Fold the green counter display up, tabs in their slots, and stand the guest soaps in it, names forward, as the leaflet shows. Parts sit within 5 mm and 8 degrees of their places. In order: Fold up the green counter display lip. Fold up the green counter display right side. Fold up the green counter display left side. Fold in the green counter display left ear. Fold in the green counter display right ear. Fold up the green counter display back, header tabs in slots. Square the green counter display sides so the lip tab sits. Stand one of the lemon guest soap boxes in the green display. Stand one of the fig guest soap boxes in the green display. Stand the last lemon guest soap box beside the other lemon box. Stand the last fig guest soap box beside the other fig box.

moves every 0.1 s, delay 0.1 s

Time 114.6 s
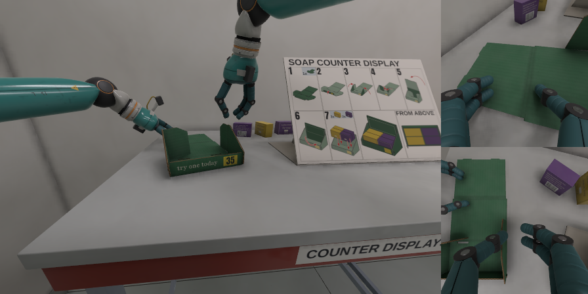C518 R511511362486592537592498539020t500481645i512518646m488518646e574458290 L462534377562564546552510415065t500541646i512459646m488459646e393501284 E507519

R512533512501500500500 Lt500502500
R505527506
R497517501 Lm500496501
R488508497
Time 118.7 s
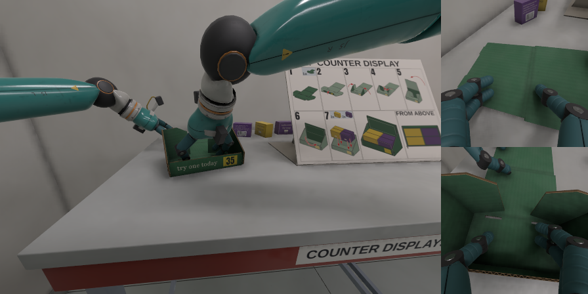C518 R489533336477579557587491548066t500458646i512541646m488540646e575470290 L462534377562564546552510415066t500542646i512459646m488459647e393501284 E507519

R500507502
R500509502
R500511502
R501513502 Lt500503500
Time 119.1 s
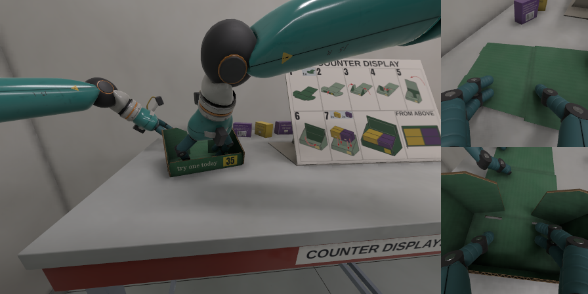C518 R489534336476579557587491548065t500459645i512541646m488540646e575470290 L462534377562564546552511415066t500542646i512459646m488459647e393501284 E507519

R501515502
R501517502t500497501 L499521501t500504500m500496500
Rm500500501
R502518503 L499521501
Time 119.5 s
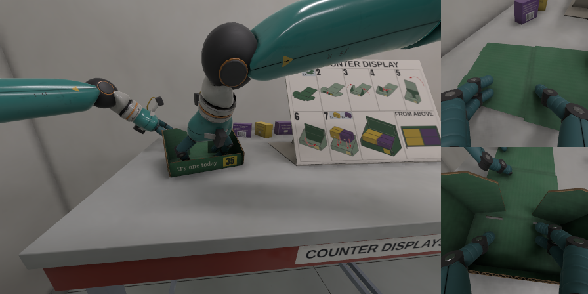C518 R489534337475578557587492549064t500460645i512541646m488542646e575471291 L462534378561564546552511416065t500541645i512459646m488458647e393502284 E507519

Rt500496501m500499501
Rt500495501
Lt500505501
Rt500494501
Rt500494502m500499502
L498518501m500497500
Rt500494502m500499502 L496505500
R501519502t500493501 L493491498498499502500t500506501
R501519502 L489480498496495498500m500499501
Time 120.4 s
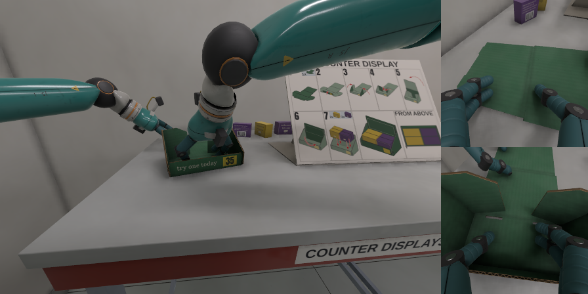C518 R489533336475578557587492549064t500459646i512541646m488541646e575471291 L461534377561565545552510415066t500541646i512459646m488457646e392501284 E507519

R501518502 L486474500493488492500t500499500m500501501
R501517502 L483482503487480486500t500497499m500503500
Rt500493501 L480490506483475481500t500496499
Rm500501501 L479495510482472479500
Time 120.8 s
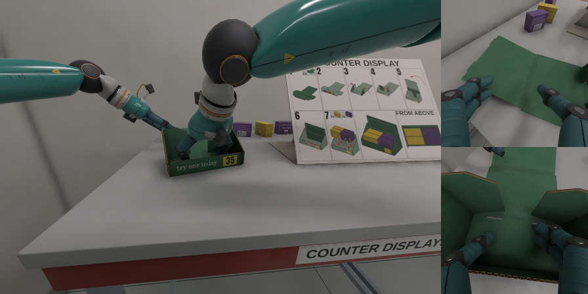C518 R489533336476578557587491549065t500459646i512541646m488540647e575471290 L456525376560564549566495425070t500545646i512459646m488456647e387497282 E507519

R500518502 L480496514481471479500
L483498517481471479500m500501500
Rm500502501 L485499519481471479500
Rt500493501 L488502520481471479500
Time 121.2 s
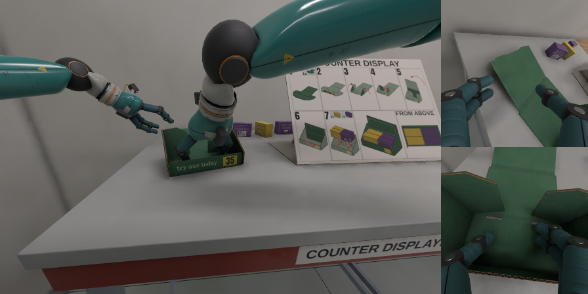C518 R489533336476578557587491549065t500458646i512541646m488540647e575471290 L448522381556560557583456465067t500542645i512459646m488458647e385496280 E507519

L490505520481471480500
L492508519482471480500e510505507
Rt500492501m500502501 L495512517481471479500
Rm500503501 L498516513481471479500
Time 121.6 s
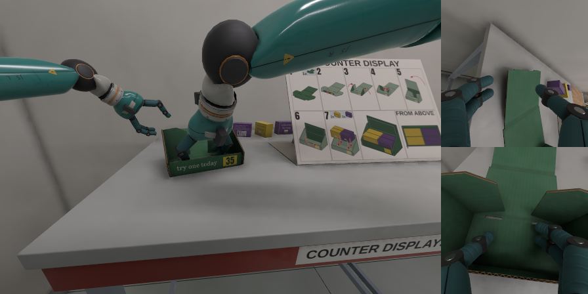C518 R489533336476578557587492549065t500459645i512541646m488540647e575471290 L443522389548560564569429515066t500542645i512459646m488459647e388497282 E507519

L501517510483472481500
L501512506489482488500
hold
L499503502499499499500
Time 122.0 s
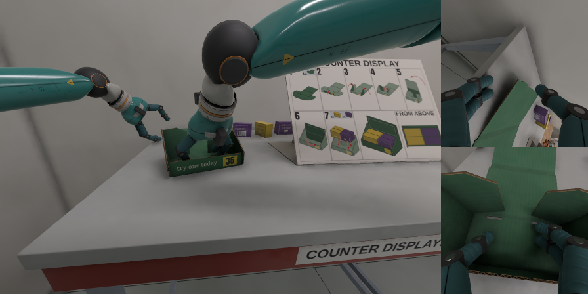C518 R489533336476578557587492549065t500459645i512541646m488540647e575471290 L443527392540563566537423552066t500542645i512459646m488459647e392499285 E507519

hold
Rm500504500
Rt500491500
L499503502
Rm500504501 L499504502
Rt500491501
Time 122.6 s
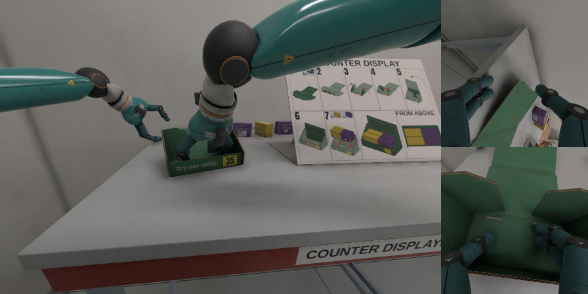C518 R489534336475578557587492549065t500458645i512541646m488540646e575471290 L443528392540564566536423552066t500542645i512459646m488459647e392499285 E507519

L499503502
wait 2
Rm500505502 L504502509501501499500
L510501515
L516501515501501499500
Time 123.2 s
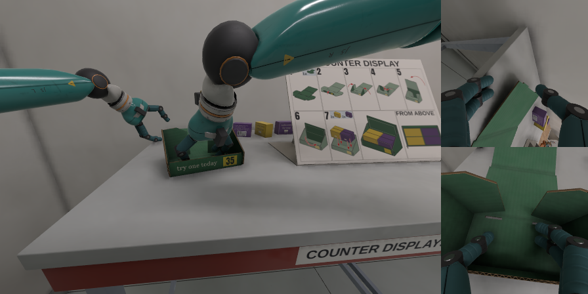C518 R489534336476578557587492549065t500459645i512541646m488540646e575471290 L443528393541563566536422552066t500542645i512459646m488459647e393500285 E507519

L519500511501501500500
L520500505503505502500
Rt500491502 L518497499505509505500
Rm500506502 L516494491509516509500
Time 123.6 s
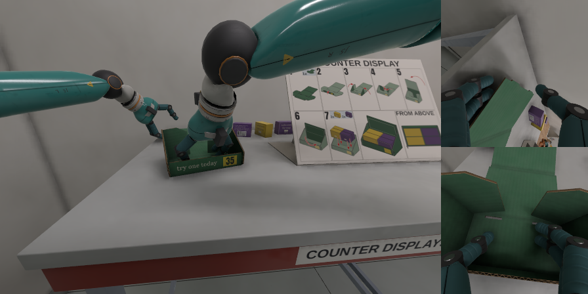C518 R489534336476578557587491548065t500458645i512541646m488540646e575471290 L451527397543561566538421548066t500542645i512459646m488459647e399500289 E507519

L513490485512522512500
Rt500491501 L511490482513524513500
Rm500506501 L509491481514524512500
L509491481514525511500
